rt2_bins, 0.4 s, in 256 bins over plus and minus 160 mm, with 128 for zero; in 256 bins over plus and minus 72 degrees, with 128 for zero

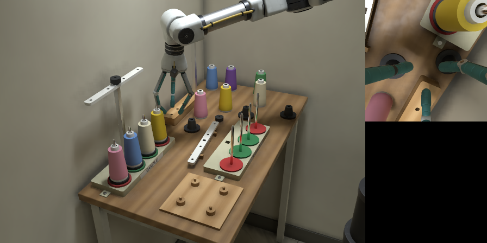R 682 -160 91, 9 1 -100, 99 6 9, 44, tips 0 -29 200, 24 14 200, -24 14 200. Base. Camera -1 799 714, 48 -72 -50, -84 -54 -4

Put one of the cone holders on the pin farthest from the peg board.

0 152 139 119 129 127 130 191 128 128 128 128 128 128 128 128 128 128 128 128
